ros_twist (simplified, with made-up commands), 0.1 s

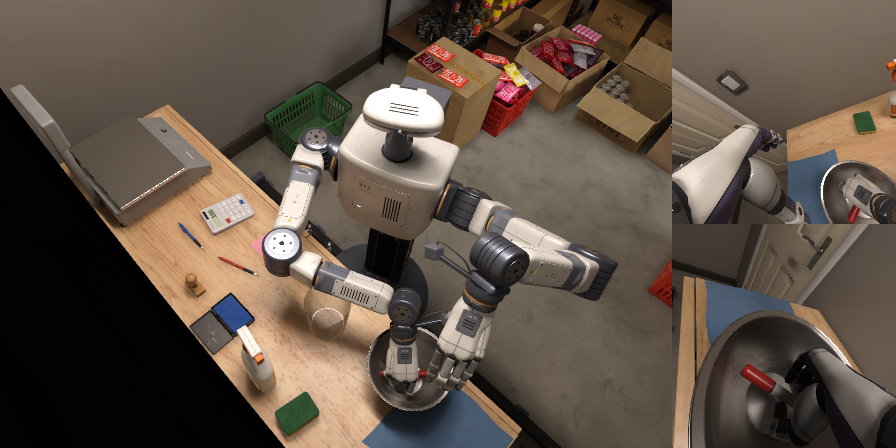R 477 240 29, -2 3 -100, 90 43 0, 16, tips 17 25 106, 17 69 108, 6 44 74, -10 41 64, -22 40 58. L 516 280 389, 0 0 -100, -100 0 0, 96, tips 15 12 123, 21 -106 124, 4 -106 125, -13 -107 122, -28 -104 102. Base. Camera 873 216 1270, -49 -23 -84, -45 90 2

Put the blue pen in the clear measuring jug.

right_twist: {linear: {x: 0.000, y: 0.000, z: 0.020}, angular: {x: 0.00, y: 0.00, z: 0.00}}
right_gripper: {position: 0.017}
right_thumb: {thumb_x: 0.000, thumb_y: 0.000, thumb_z: 0.000}
right_index: {index_x: 0.000, index_y: 0.000, index_z: 0.000}
right_middle: {middle_x: 0.000, middle_y: 0.000, middle_z: 0.000}
right_ring: {ring_x: 0.000, ring_y: 0.001, ring_z: 0.013}
right_little: {little_x: 0.009, little_y: -0.003, little_z: 0.011}
left_twist: {linear: {x: 0.000, y: 0.000, z: 0.000}, angular: {x: 0.00, y: 0.00, z: 0.00}}
left_gripper: {position: 0.096}
left_thumb: {thumb_x: 0.000, thumb_y: 0.000, thumb_z: 0.000}
left_index: {index_x: 0.000, index_y: 0.000, index_z: 0.000}
left_middle: {middle_x: 0.000, middle_y: 0.000, middle_z: 0.000}
left_ring: {ring_x: 0.000, ring_y: 0.000, ring_z: 0.000}
left_little: {little_x: 0.000, little_y: 0.000, little_z: 0.000}
cmd_vel: {linear: {x: 0.000, y: 0.000}, angular: {z: 0.00}}
